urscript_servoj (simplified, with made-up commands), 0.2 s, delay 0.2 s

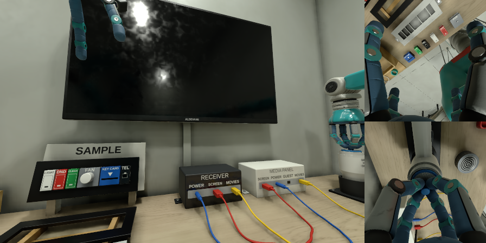R joints 85 98 -85 51 106 -94 -155, 382 -729 173, -1 0 -100, -59 81 1, 7, tips 0 -11 123, 11 0 123, 0 10 123, -9 0 123. L joints 136 50 -81 95 -45 97 -13, 346 78 361, 0 0 -100, 0 -100 0, 126, tips 0 73 123, 73 0 123, 0 -73 123, -73 0 123. Torso joints 328. Base. Camera 161 -28 218, 94 -32 9, -32 -95 0
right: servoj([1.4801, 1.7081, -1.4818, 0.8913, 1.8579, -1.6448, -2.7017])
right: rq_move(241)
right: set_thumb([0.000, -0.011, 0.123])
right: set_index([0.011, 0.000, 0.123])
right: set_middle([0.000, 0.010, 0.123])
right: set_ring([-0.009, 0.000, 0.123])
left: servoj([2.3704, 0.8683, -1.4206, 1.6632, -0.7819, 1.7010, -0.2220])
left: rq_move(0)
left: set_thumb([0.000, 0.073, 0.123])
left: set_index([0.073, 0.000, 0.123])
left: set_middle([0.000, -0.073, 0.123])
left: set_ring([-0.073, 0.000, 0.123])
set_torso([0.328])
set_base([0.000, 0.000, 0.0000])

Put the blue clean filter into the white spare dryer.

right: servoj([1.4570, 1.7104, -1.4844, 0.9045, 1.8712, -1.6207, -2.6979])
right: rq_move(255)
right: set_thumb([0.000, -0.001, 0.118])
right: set_index([-0.003, -0.001, 0.115])
right: set_middle([0.001, -0.003, 0.116])
right: set_ring([0.005, -0.001, 0.116])
set_base([0.000, 0.000, -0.0005])
